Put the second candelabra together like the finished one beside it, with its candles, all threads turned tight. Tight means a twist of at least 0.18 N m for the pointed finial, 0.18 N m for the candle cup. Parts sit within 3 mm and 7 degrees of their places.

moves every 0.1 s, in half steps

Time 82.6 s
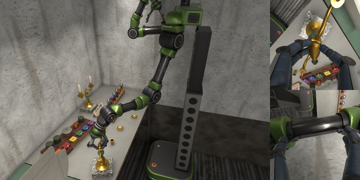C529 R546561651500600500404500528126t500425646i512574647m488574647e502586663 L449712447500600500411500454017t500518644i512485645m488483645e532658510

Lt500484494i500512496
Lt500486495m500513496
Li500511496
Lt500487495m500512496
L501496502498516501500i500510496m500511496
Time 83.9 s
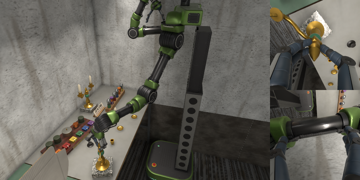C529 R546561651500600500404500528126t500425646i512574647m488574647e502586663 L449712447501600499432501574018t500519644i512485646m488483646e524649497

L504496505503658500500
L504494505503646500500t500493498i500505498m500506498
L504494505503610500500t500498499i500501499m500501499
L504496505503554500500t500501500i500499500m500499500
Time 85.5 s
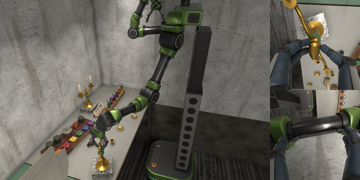C529 R546561651500600500404500528126t500425646i512574647m488574647e502586663 L449712447500600500404500527023t500521644i512482646m488480646e528653501

L506498501500360500500
L503496500498360501500t500502501i500498501m500503501
L500496500498394504500t500493498i500505499m500505499
L498494501498446504500t500482493i500514495m500513495
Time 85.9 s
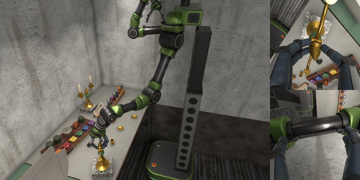C529 R546561651500600500404500528126t500425646i512574647m488574647e502586663 L449712447501600500408501462020t500520644i512483646m488483646e532657509

L500496500500520503500t500472486i500522490m500520491
L501496502500582500500t500476489i500518492m500517493
L501494502500624500500t500478490i500517493m500515494
L503494503500646503500t500479491i500517494
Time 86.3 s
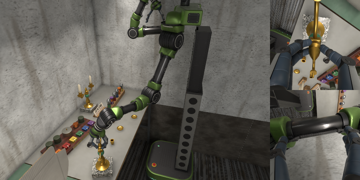C529 R546561651500600500404500528126t500425646i512574647m488574647e502586663 L449712447502600500400502498016t500518643i512485645m488485645e531656507

L503494503500656503500i500516494m500514495
L503494503501660504500t500480492
L503494503503662503500m500513495
L503494503503662503500t500481492i500515494
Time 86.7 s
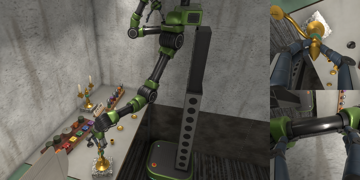C529 R546561651500600500404500528126t500425646i512574647m488574647e502586663 L449712447501600498430502572016t500518644i512485645m488485645e524649497

L503494503504662502500m500512495
L503494503504652502500t500487495i500510496m500509497
L503492503506614501500t500496499i500503499m500503499
L501492504506562501500t500501500i500499500m500499500
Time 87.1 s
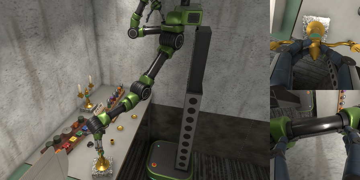C529 R546561651500600500404500528126t500425646i512574647m488574647e502586663 L449712447500600499496501600018t500520644i512484645m488484645e513637488

L501494504503486500500t500502500i500498500m500498500
L503496503501422502500m500498500
L503496503500376500500i500499500
L503494503501362502500
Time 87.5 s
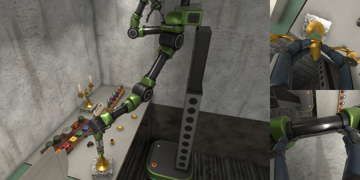C529 R546561651500600500404500528126t500425646i512574647m488574647e502586663 L449712447500600499461501592023t500522644i512483646m488482645e516641490

L503494503501380502500t500498499
L503496503503406503500
L503498503503428503500t500499500
L503498503501440502500
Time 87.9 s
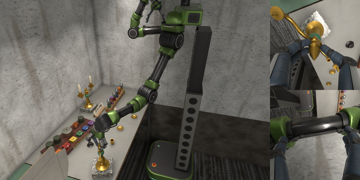C529 R546561651500600500404500528126t500425646i512574647m488574647e502586663 L449712447500600500421500561022t500521644i512482646m488481645e524649497

L503498503501446502500m500502499
L503498503500440500500
L504498502500414500500
L504498502500384500500
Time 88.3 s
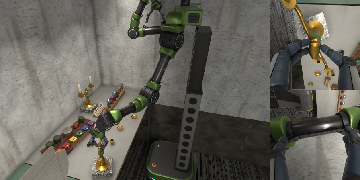C529 R546561651500600500404500528126t500425646i512574647m488574647e502586663 L449712447501600500404500529023t500521644i512482646m488481645e528653501

L504498502500360500500
L501496502498358501500t500503501i500498501m500497501
L500494500498390504500t500491497i500507498m500505499
L499494498498430504500t500479492i500516494m500514496
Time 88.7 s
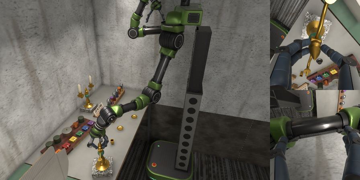C529 R546561651500600500404500528126t500425646i512574647m488574647e502586663 L449712447501600501407501462020t500520644i512483646m488483645e531657509

Lt500472487i500521491m500520492
L501496502498486501500t500475488
Li500521491m500519492
Lt500477489i500520492
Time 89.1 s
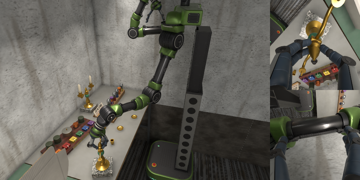C529 R546561651500600500404500528126t500425646i512574647m488574647e502586663 L449712447500600500412500453018t500518643i512484645m488483645e532658510

Lm500519493
L503496500t500477490m500518493
hold
Lt500478490i500519492
hold
L503494500t500479491i500518493m500517494
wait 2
L503496500500544500500
L503496500500588500500t500480491i500517493m500516493
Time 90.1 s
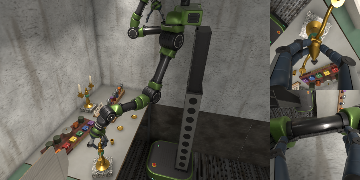C529 R546561651500600500404500528126t500425646i512574647m488574647e502586663 L449712447500600500410500456018t500519644i512484646m488484645e532657510

L503496500500628500500t500480492m500515494
L503496500500646503500t500481492
L501496502500656503500i500516494
L501496502501658504500
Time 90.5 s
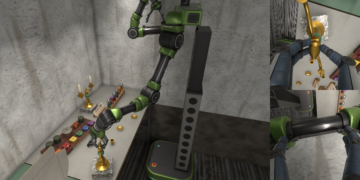C529 R546561651500600500404500528126t500425646i512574647m488574647e502586663 L449712447502600499403502524018t500519644i512484646m488484645e528654503

L501496502503660503500
L501496502503660503500
L501494502504660502500
L503494503503656500500t500485494i500513495m500511496
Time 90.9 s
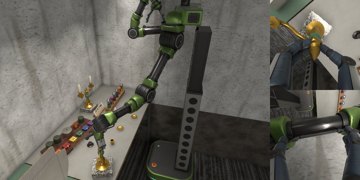C529 R547561651500600500404500528126t500425646i512574647m488574647e502586663 L449712447500600498452502588018t500519644i512484646m488484645e519644492

L503494503503622500500t500494498i500505499m500504499
L503494503503580500500t500501500i500499500m500499500
L503498500500494500500t500501500i500498500m500497500
hold
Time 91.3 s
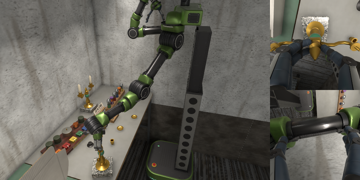C529 R546561651500600500404500528126t500425646i512574647m488574647e502586663 L449712447499600499500501600022t500522644i512483646m488483645e511635487

hold
hold
hold
hold
